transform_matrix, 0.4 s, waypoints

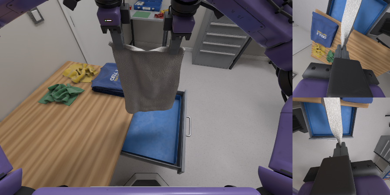R 509 -94 1268, 21 0 -98, 98 0 21, 5. L 510 89 1285, 20 0 -98, -98 -1 -20, 5. Base. Head 0 52. Camera 126 -1 1488, 62 0 -79, 0 -100 0
right matrix: 0.000 0.979 0.205 0.509 1.000 0.000 0.000 -0.094 0.000 0.205 -0.979 1.268; gripper: 0.005
left matrix: 0.006 -0.979 0.204 0.510 -1.000 -0.006 0.002 0.089 0.000 -0.204 -0.979 1.285; gripper: 0.005
base: 0.000 0.000 0.000
head: 0.000 0.906

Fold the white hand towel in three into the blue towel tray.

right matrix: 0.004 0.978 0.207 0.508 1.000 -0.004 -0.002 -0.092 -0.001 0.207 -0.978 1.268; gripper: 0.000
left matrix: 0.002 -0.979 0.205 0.509 -1.000 -0.002 0.000 0.091 0.000 -0.205 -0.979 1.285; gripper: 0.000
base: 0.000 0.000 -0.160
